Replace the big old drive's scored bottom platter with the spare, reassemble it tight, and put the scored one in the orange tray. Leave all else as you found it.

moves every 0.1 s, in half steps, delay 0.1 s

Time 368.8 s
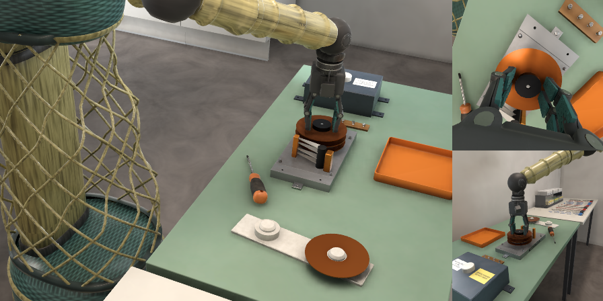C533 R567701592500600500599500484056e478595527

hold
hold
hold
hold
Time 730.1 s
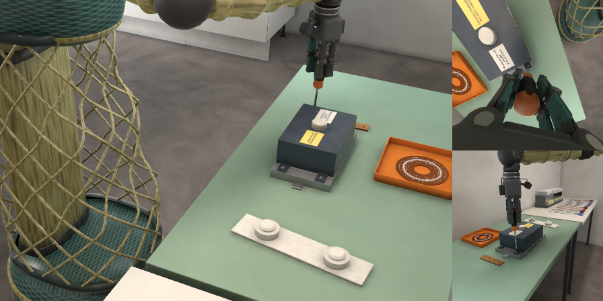C533 R567676619500600501452499588030e483601534

R497500503500400500500e503492503
R497498503500400500500e503492503
R497498503500400500500e503494503
R498500501500400500500e500496500
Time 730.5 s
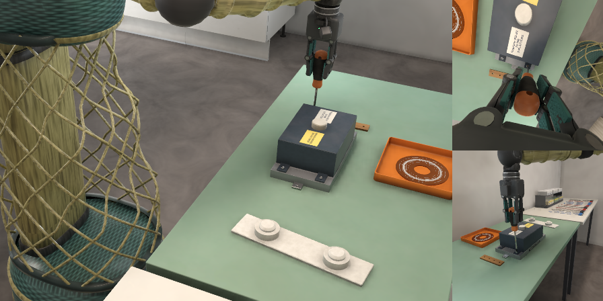C533 R566676619499600501405499531030e483600534

R498500501500400500500e500496500
R496500501500400498500
R496500501500398498500e497492495
R498498500500400500500e500500500
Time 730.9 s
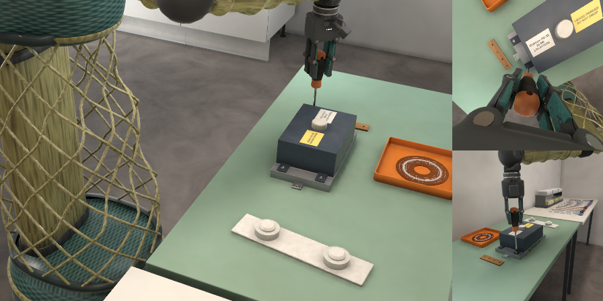C533 R565676620500600500410500457030e484598534

R499498498498400500500e500498500
R499498498500404500500
R498504500500432500500e500500500
R500506500500466500500
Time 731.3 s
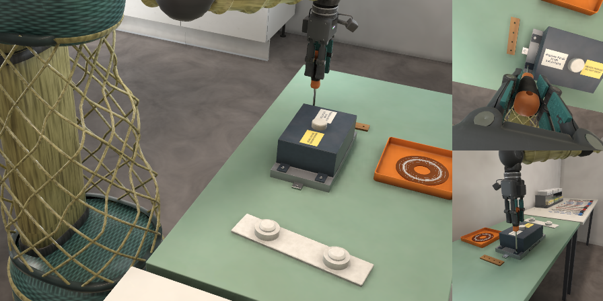C533 R565676619499600500460500408030e483597534

R500506500500504500500
R500504500500536500500e500504500
R501504502500568500500e500504500
R501504502500592500500e501508502
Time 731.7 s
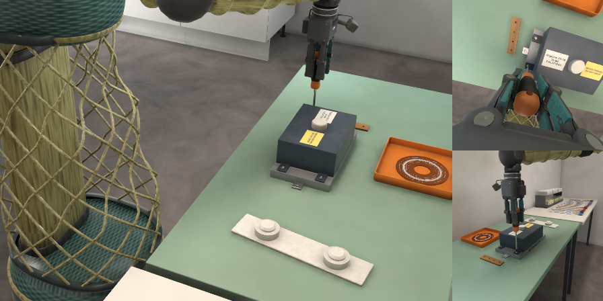C533 R565677619499600500451500413030e483598534

R502504500500602500500e501510502
R502504500500604500500e501508502
R502504500500604500500e501508502
R502504500500602500500e501510502
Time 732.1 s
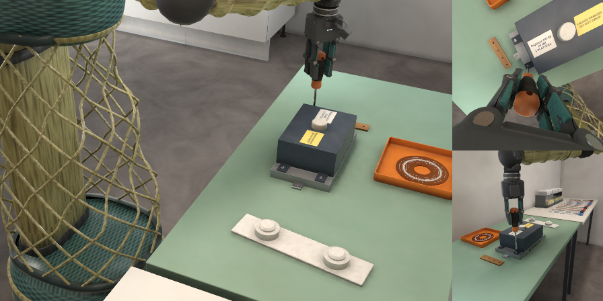C533 R566677620500600501405500469030e483599534

R502504500500604500500e500506500
R502504500500604500500e501508502
R502504499500604500500e498512500
R500504498500604500500
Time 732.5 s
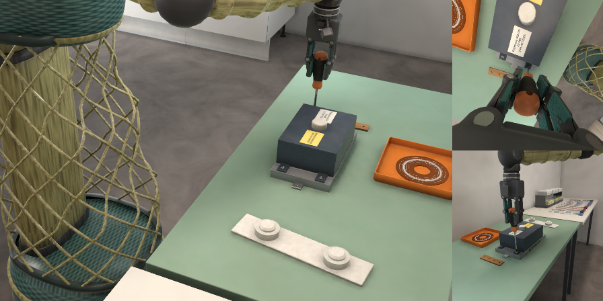C533 R566677619500600500410500544030e483600534

R500504498500604500500e497508497
R500504498500604502500e498514500
R500504498501604502500e498514500
R500504498502604500500e497510497
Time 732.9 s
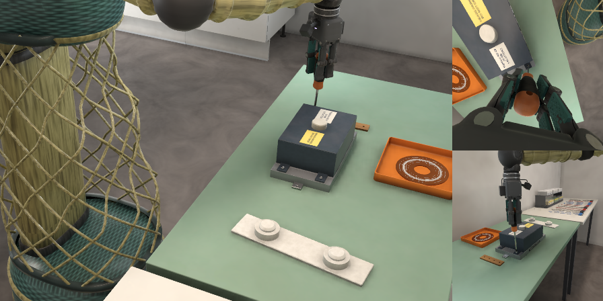C533 R567677619500600500467500594030e483602534

R499504498500604500500e497510497
R499504498500604500500e497510497
R499504498502604500500e497510497
R499504498502604500500e498512500
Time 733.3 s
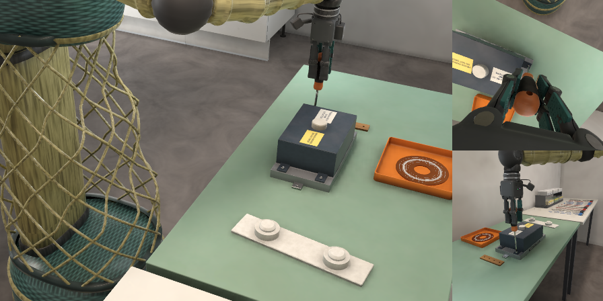C533 R567677618501600500542500591030e483604533

R496504499500604500500e498510500
R496504499500604500500e498512500
R496504499502604500500e498514500
R498504500502604500500e495516497
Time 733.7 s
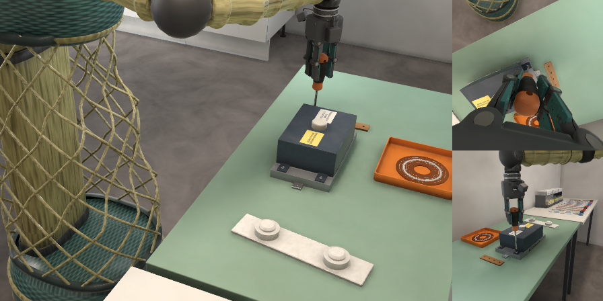C533 R566677618501600499593500536030e482606533

R498504501502604500500e496518499
R497504503500600500500
R498504501500564500500e498510500
R500504500500526500500
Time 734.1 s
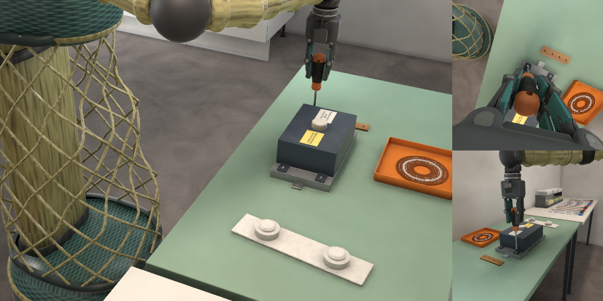C533 R565677618500600499594500466030e482608533

hold
hold
R500498500
R500494500500494500500
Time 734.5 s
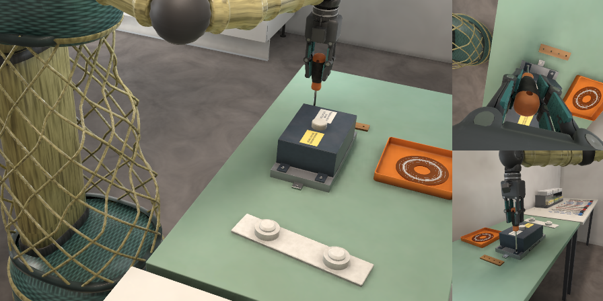C533 R565677618500600499592500461030e482609533

R500494500500462500500e499494498
R500498500500426498500
R502500500500408500500e502490500
R504498501500402500500e503494503
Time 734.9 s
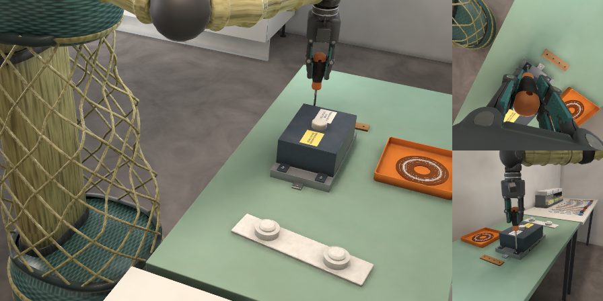C533 R566677618501600500600499498030e481607533

R503500503500400500500e502490500
R501498502500400500500e502488500
R500498502500400500500e502490500
R501498502500400500500e503492503
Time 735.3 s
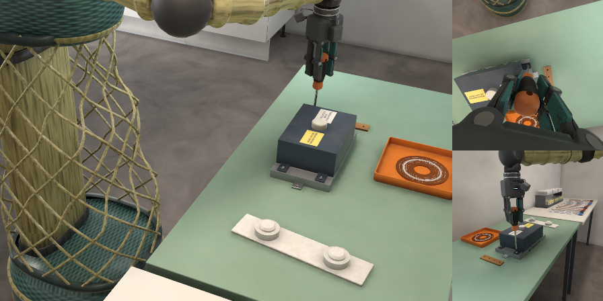C533 R566676618500600500574500567030e482605533

R501500502500400500500e503492503
R501500502500400500500e503492503
R501500504500400498500e502490500
R499498504500400498500e502490500
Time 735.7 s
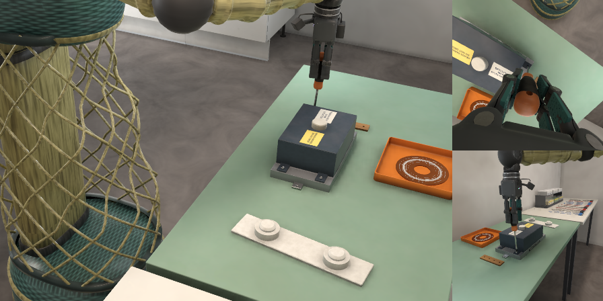C533 R567677619500600501508499600030e483603533

R499498504498400500500e500494500
R500500502498400500500e505496505
R500500502500400500500e503492503
R497498503500400500500e503492503
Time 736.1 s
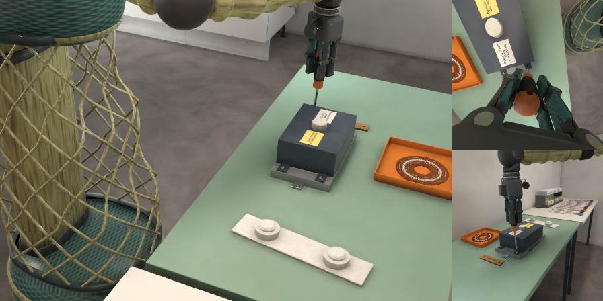C533 R567677619500600500437500577030e483602534

R498498501500400500500e503494503
R498498501500400500500e503494503
R498500501500400500500e500496500
R498500501500400500500e500496500
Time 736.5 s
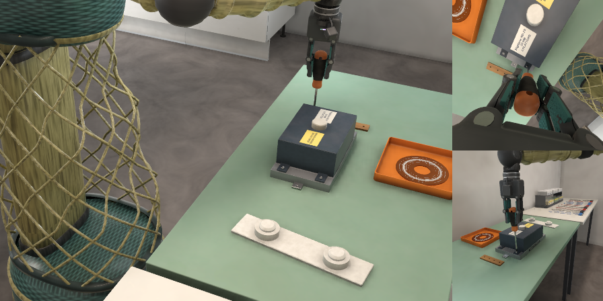C533 R566676619499600500401499512030e483600534

R496500501500400500500e499494498
R496498501500400500500e499494498
R498498500500400500500
R498500500500400500500e500494500
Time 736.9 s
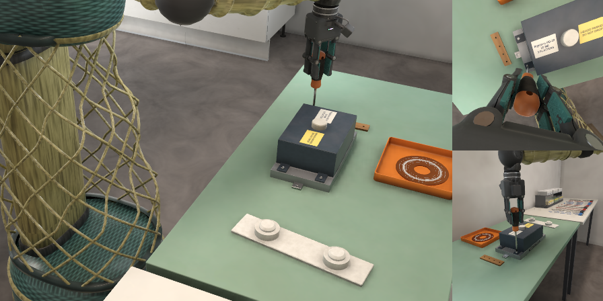C533 R565676619499600500420499440030e483599534

R498500500500404500500
R499504498500432498500e499500498
R500506498500466500500
R500504500500504500500
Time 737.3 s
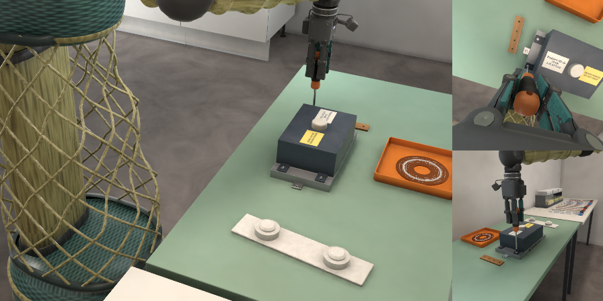C533 R565677619500600500467500406030e483597534

R500504502500536500500e500502500
R501504502500568500500e501510502
R501504502500592500500e501510502
R502504500500602500500e501510502
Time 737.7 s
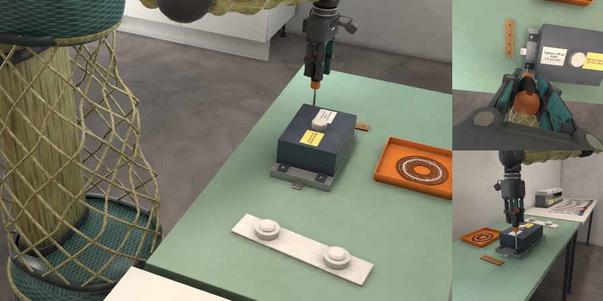C533 R565677619499600500437500423030e484598534

R502504500500602500500e501510502
R502504500500604500500e498512500
R502504500500604500500
R502504500500602502500e501504502
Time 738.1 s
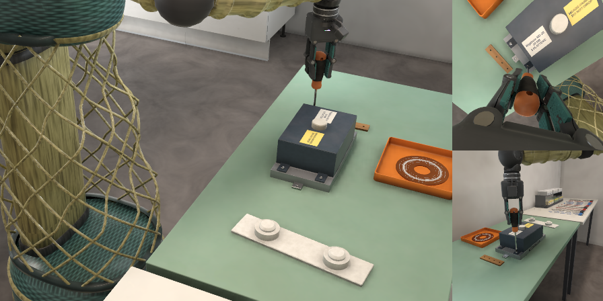C533 R566677620500600501401500488030e483600534

R502504499500604502500e501510502
R502504499500604500500e498514500
R500504498500604500500e498514500
R500504498500604500500
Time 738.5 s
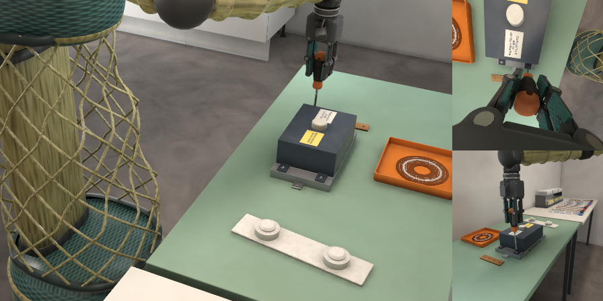C533 R566677619500600501420500561030e483601534

R500504498500604502500e497508497
R500504498500604502500e498514500
R500504498500604500500e498512500
R499504498502604500500e497510497
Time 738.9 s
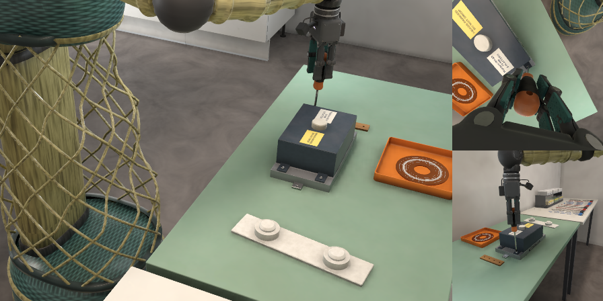C533 R567677619500600500485500599030e483603534

R499504498502604500500e497510497
R499504498500602500500e498512500
R498504500500602500500e495514497
R498504500502604500500e498512500
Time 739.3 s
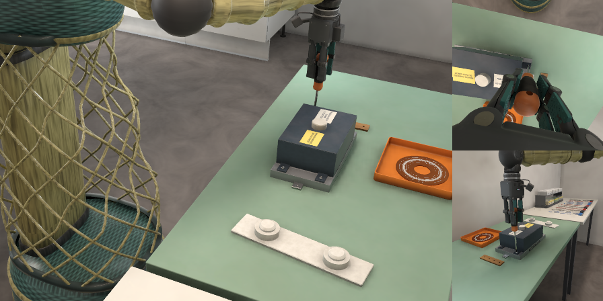C533 R566677618501600500558500581030e482605533

R498504500502604500500e498512500
R496504499502604500500e495516497
R496504499502604500500e495516497
R498504501502604500500e496516499
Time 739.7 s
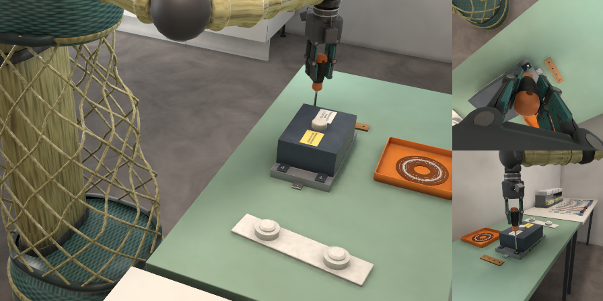C533 R566677618501600500598499518030e482607533

R498504501500598500500e496516499
R500504502500564500500
R500504500500526500500
hold
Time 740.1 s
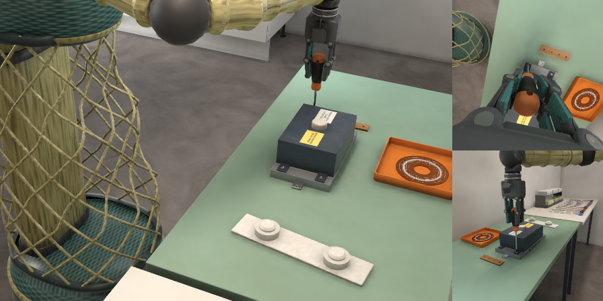C533 R565677618500600499592500462030e481609533

hold
R500498500500502500500
R500494500500496500500
R500494500500462500500e502492500
R502496500500426500500e499494498
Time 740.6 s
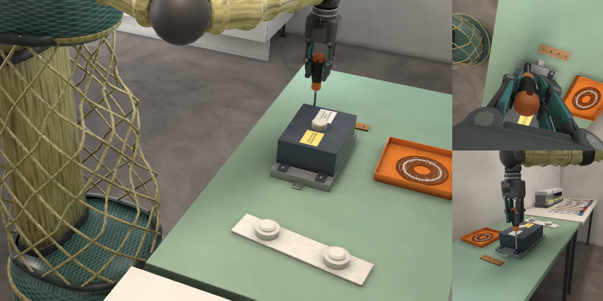C533 R565677618500600500593500462030e481609533

R502500500500410500500
R502500500500408500500e502490500
R504498501500408500500e503494503
R502500500500408500500e502492500
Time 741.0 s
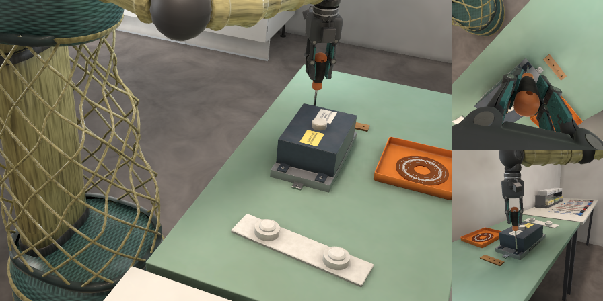C533 R566677618500600500597500524030e482607533

R501498502500406498500e502492500
R501498502500406500500
R501500502498408500500e503490503
R501500502500408500500e503494503
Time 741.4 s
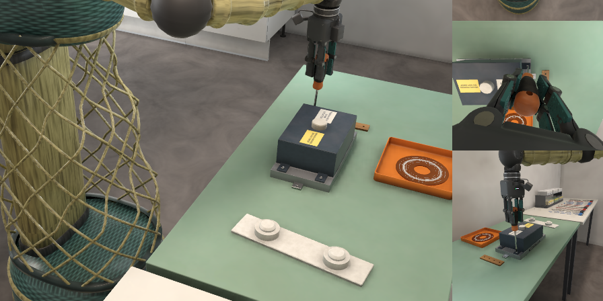C533 R566677618500600500559500581030e482604533

R501498504500408500500e503494503
R501498502500406500500e503492503
R499500504500406500500e500496500
R499500504500406500500
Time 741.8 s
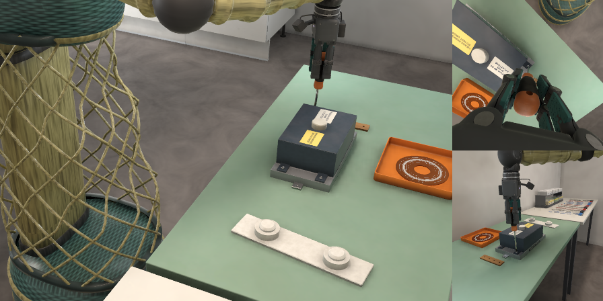C533 R567677619500600500492500600030e483603534

R497500503500408500500e503492503
R498498501500408500500e500498500
R498498501500408498500
R500500502500412500500e503494503
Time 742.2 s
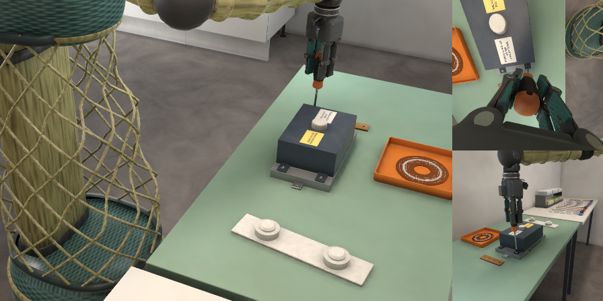C533 R566677619500600500429499571030e483602534

R500502502500438500500
R500506502500470500500
R500504500500508500500
R500504500500540500500e497508497
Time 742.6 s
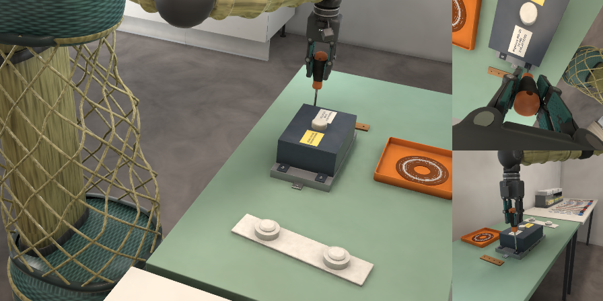C533 R566677619500600500405500532030e483601534

R500504500500564500500
R500504500500578500500e498512500
R502504499500584502500
R500504498501586502500e498512500
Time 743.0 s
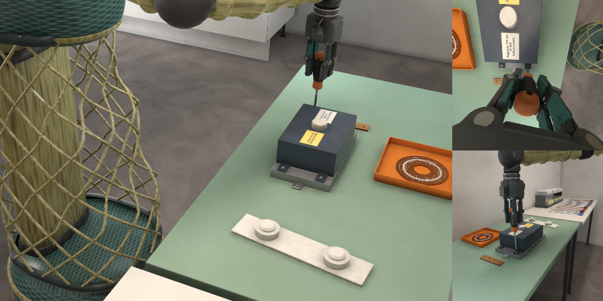C533 R566677619500600500427500568030e483602534

R500504498500586500500e497512497
R499504498500584500500e497512497
R500504498500574500500
R500504498500564500500e498510500
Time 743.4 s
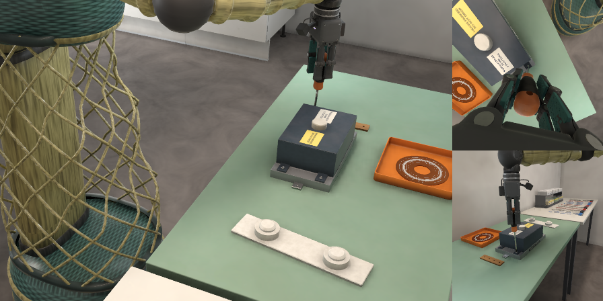C533 R567677619500600500482500598030e483603534

R498504500500560500500
R499504498500560500500
R499504498501560502500e498512500
R499504498501560502500
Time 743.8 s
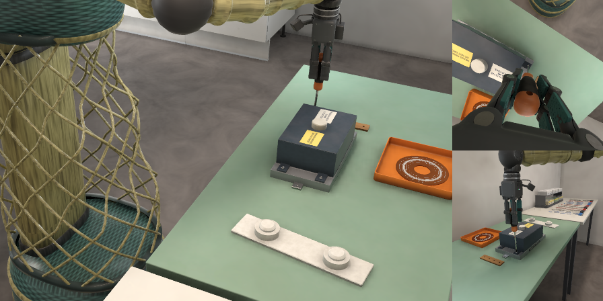C533 R566677618501600500527500596030e483604533

R498504500500560500500e498510500
R498504500500562500500
R498504500500562500500e498510500
R500504498500558500500
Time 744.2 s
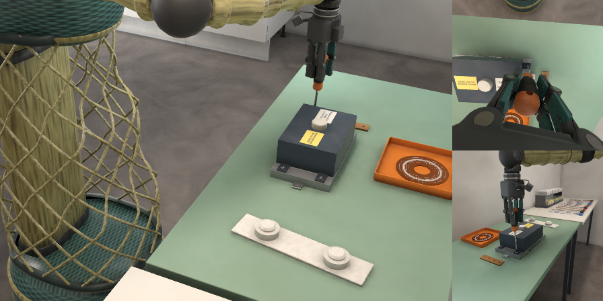C533 R566677618501600500565499576030e482605533

R500504498500538500500
hold
hold
R500502500500496500500
